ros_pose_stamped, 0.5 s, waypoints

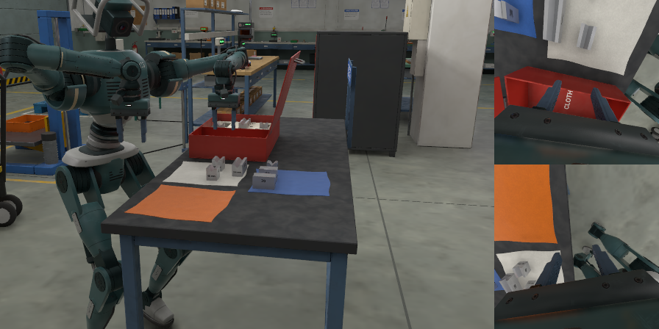R 345 -163 161, 0 0 -100, -76 -65 0, 59. L 365 236 140, 1 0 -100, -86 -50 0, 57. Base. Camera 1546 -1046 503, -62 74 -28, 77 64 1
right_pose: {position: {x: 0.3447, y: -0.1626, z: 0.1610}, orientation: {x: 0.907, y: -0.421, z: -0.002, w: 0.001}}
right_gripper: {position: 0.0590}
left_pose: {position: {x: 0.3645, y: 0.2359, z: 0.1395}, orientation: {x: -0.867, y: 0.499, z: -0.003, w: 0.001}}
left_gripper: {position: 0.0566}
base: {forward: 0.0000, left: 0.0000, turn_left: 0.000}

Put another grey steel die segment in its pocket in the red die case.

right_pose: {position: {x: 0.3444, y: -0.1622, z: 0.1611}, orientation: {x: 0.907, y: -0.421, z: -0.002, w: 0.001}}
left_pose: {position: {x: 0.3641, y: 0.2362, z: 0.1397}, orientation: {x: -0.867, y: 0.499, z: -0.003, w: 0.001}}
base: {forward: 0.0316, left: -0.0546, turn_left: 0.000}
